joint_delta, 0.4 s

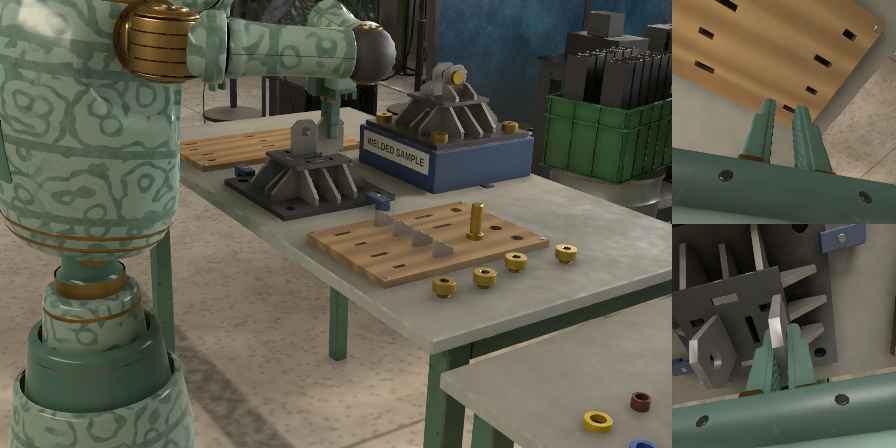R joints 94 20 -86 95 123 -113 -68, 480 -51 962, 0 0 -100, 0 -100 0, 8. L joints 68 68 -52 114 131 -130 14, 431 362 984, 0 1 -100, -96 -27 0, 18. Torso joints 305. Base. Camera -393 -1426 1376, 51 79 -35, 84 -54 2

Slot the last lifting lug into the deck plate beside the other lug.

R496438490478486515533492 L499500501500500501499500
